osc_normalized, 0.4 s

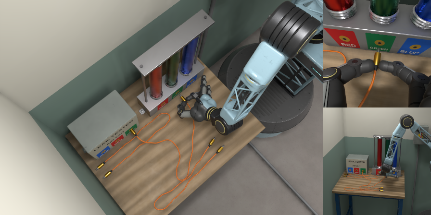R 618 -141 53, 6 -74 -67, -100 -7 0, 7, tips 0 -17 158, 30 126 155, 0 13 161, -30 123 158. Base. Camera 993 136 1448, -19 -22 -96, -76 65 0

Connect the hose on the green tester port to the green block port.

[-0.006, -0.053, 0.009, 0.039, 0.004, 0.011, 1.00, 0.000, 0.000, 0.000, 0.000, 0.000, 0.000, 0.000, 0.000, 0.000, 0.000, 0.000, 0.000, 0.000, 0.000, 0.000]
